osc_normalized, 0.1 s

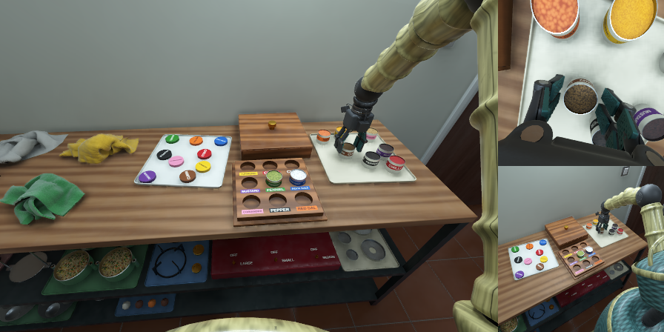R 846 -374 871, 0 0 -100, 10 -100 0, 67. Base. Head 1 41. Camera 135 1 1382, 75 2 -66, 2 -100 0

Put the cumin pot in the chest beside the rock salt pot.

[-0.002, 0.002, -0.004, 0.000, 0.000, 0.000, 0.22, 0.000, 0.000, 0.000, 0.000, 0.000]
